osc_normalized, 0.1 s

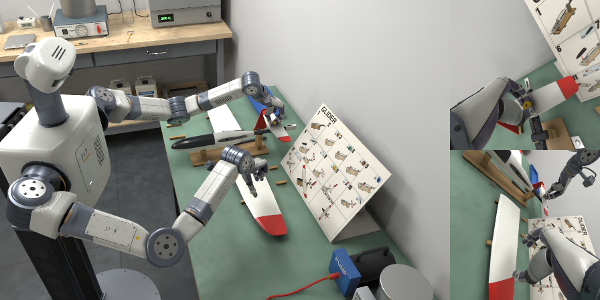R 616 122 118, 34 -6 -94, 15 99 -1, 64, tips 15 7 125, 23 86 125, 6 86 125, -10 40 66, -21 39 60. L 673 491 131, 0 0 -100, -86 -50 0, 11, tips 24 -35 123, 24 -61 124, 6 -59 124, -10 -41 58, -21 -39 53. Base. Camera 600 -806 1000, -8 78 -62, 100 9 -1

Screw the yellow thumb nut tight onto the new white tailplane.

[0.000, 0.000, 0.000, 0.000, 0.000, 0.000, -0.33, 0.000, 0.000, 0.000, 0.000, 0.000, 0.000, 0.000, 0.000, 0.000, 0.000, 0.000, 0.000, 0.000, 0.000, 0.000, 0.001, 0.000, -0.003, 0.004, 0.002, -0.312, 1.00, 0.000, 0.000, 0.000, 0.000, 0.000, 0.000, 0.000, 0.000, 0.000, -0.003, -0.005, -0.007, 0.000, 0.000, 0.000, 0.000, 0.000, 0.000]
